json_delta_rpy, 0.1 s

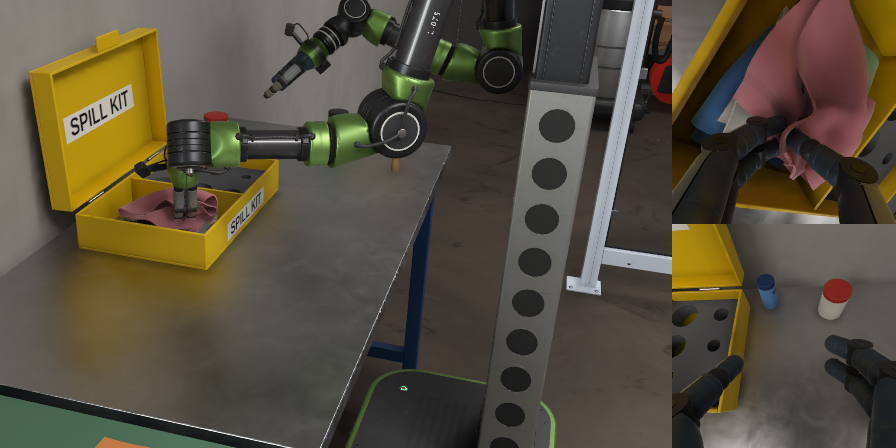R 504 -119 203, 71 5 -70, 8 -100 1, 72, tips 0 -45 146, 12 44 147, -12 44 147. L 534 309 77, 20 -32 -93, 50 -78 38, 0, tips 0 9 145, 12 -5 147, -12 -6 147. Base. Camera -96 1570 713, 23 -87 -43, -96 -27 4

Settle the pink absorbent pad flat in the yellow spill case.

{"right": {"grip": 0.58}, "left": {"grip": 0.02, "thumb": {"thumb_x": 0.0, "thumb_y": 13.1, "thumb_z": 4.0}, "index": {"index_x": 0.0, "index_y": -12.0, "index_z": 3.0}, "middle": {"middle_x": 0.0, "middle_y": -11.0, "middle_z": 3.0}}}
